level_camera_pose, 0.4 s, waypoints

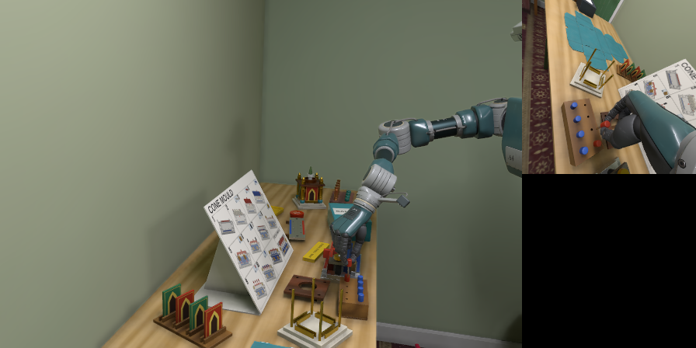R 243 501 1144, 1 100 0, -83 1 -55, 3, tips 15 34 124, 16 59 125, 6 45 65, -10 42 58, -21 41 53. Base. Camera 617, 1 24 97, 100 -3 0
R561625536501600500417501445003t500500500i500500500m500500500r500500500l500500500 B500500500

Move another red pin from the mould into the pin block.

R561628536500600500417500445000t500507498i501494498r500499501 B501499500
